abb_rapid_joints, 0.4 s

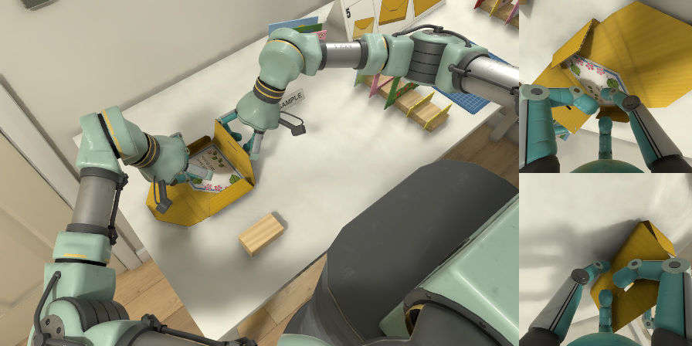R joints 66 18 -72 85 -126 86 125, 530 37 824, 0 47 -89, 0 89 47, 10, tips 0 0 147, 17 10 108, -17 10 108. L joints 58 38 -55 90 -125 100 101, 535 154 843, 0 -47 -88, -1 88 -47, 10, tips 0 0 147, 17 -9 108, -17 -10 108. Torso joints 329. Base. Camera 116 298 1496, 43 -32 -84, -61 -79 -1
T_ROB_R: MoveAbsJ [65.5,18.2,-72.1,84.6,-125.9,86.0,125.1], vmax, fine, tool0;
T_ROB_R: g_MoveTo 10.0;
T_ROB_R: Set_thumb [0.0,0.3,146.7];
T_ROB_R: Set_index [16.7,9.8,108.5];
T_ROB_R: Set_middle [-16.7,9.7,108.3];
T_ROB_L: MoveAbsJ [58.1,38.2,-55.3,89.6,-125.5,100.3,101.4], vmax, fine, tool0;
T_ROB_L: g_MoveTo 9.7;
T_ROB_L: Set_thumb [0.0,0.2,146.6];
T_ROB_L: Set_index [16.6,-9.5,108.5];
T_ROB_L: Set_middle [-16.5,-9.7,108.4];
Set_torso [329.3];
Set_base [0.0,0.0,0.0];

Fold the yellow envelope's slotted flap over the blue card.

T_ROB_R: MoveAbsJ [65.6,18.2,-72.1,84.6,-125.8,86.1,125.0], vmax, fine, tool0;
T_ROB_R: g_MoveTo 10.3;
T_ROB_R: Set_thumb [0.0,0.0,146.8];
T_ROB_R: Set_index [16.9,9.9,108.7];
T_ROB_R: Set_middle [-16.6,9.6,108.9];
T_ROB_L: MoveAbsJ [57.4,38.5,-55.2,88.7,-125.4,99.8,100.3], vmax, fine, tool0;
T_ROB_L: g_MoveTo 10.0;
T_ROB_L: Set_thumb [0.0,0.0,146.5];
T_ROB_L: Set_index [16.6,-9.4,108.4];
T_ROB_L: Set_middle [-16.0,-9.1,108.6];
Set_base [0.0,0.1,0.0];
